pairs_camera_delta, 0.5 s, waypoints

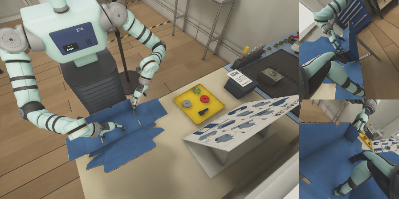R -181 165 716, 7 58 82, 89 -40 21, 81, tips 13 -10 103, 18 89 104, 4 89 105. L -52 10 785, 9 61 79, 57 -68 46, 81, tips 13 11 103, 18 -87 105, 3 -90 105. Base. Camera 1463, -4 -58 -81

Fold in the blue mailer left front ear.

R: position x=-2 y=+5 z=+6 rotation rx=+0.0 ry=-0.7 rz=+0.4 grip=-9 thumb thumb_x=+1 thumb_y=+4 thumb_z=+1 index index_x=+0 index_y=+0 index_z=+0 middle middle_x=+2 middle_y=-9 middle_z=+2 | L: position x=-45 y=+13 z=+7 rotation rx=-0.1 ry=-0.1 rz=+0.1 thumb thumb_x=+0 thumb_y=+0 thumb_z=+0 index index_x=+1 index_y=-4 index_z=-2 middle middle_x=+0 middle_y=+0 middle_z=+1 | base forward=+0 left=+0 turn_left=+0.0
